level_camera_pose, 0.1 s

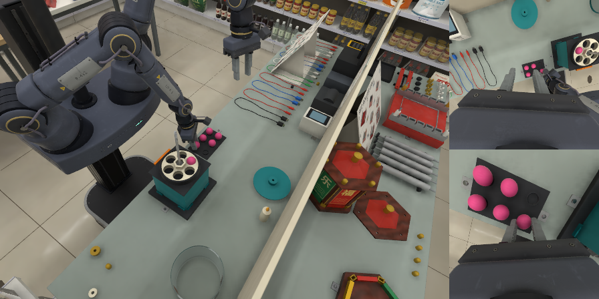R -73 836 655, 21 98 -2, -9 0 -100, 30. L 90 483 679, 12 98 -17, -80 0 -60, 37. Base. Camera 865, 5 80 60, 100 -7 0
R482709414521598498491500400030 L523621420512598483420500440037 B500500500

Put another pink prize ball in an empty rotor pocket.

R482708414521598498491500400000
